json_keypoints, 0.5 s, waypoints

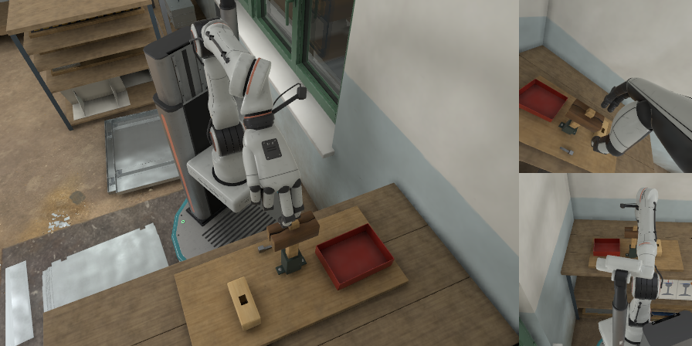R 480 -180 328, -1 -5 -100, 90 -43 2, 74, tips 21 19 177, 34 114 178, 9 114 178, -14 57 94, -30 56 85. Camera 812 -535 1031, -47 42 -78, 71 70 -4
{"arm": {"points": [481.1, -173.5, 448.0, 437.8, -159.3, 327.4, 522.6, -199.9, 328.9], "thumb": [21.1, 18.7, 176.6], "index": [33.5, 113.9, 178.1], "middle": [9.3, 114.4, 177.9], "ring": [-14.3, 57.2, 93.8], "little": [-29.9, 55.5, 84.7]}}

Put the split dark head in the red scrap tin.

{"arm": {"points": [558.0, -82.3, 413.4, 490.6, -121.9, 310.6, 578.3, -159.2, 311.6], "thumb": [21.1, 17.6, 176.6], "index": [33.5, 114.4, 178.1], "middle": [9.3, 115.0, 177.9], "ring": [-14.5, 57.5, 93.5], "little": [-29.7, 55.6, 84.7]}}
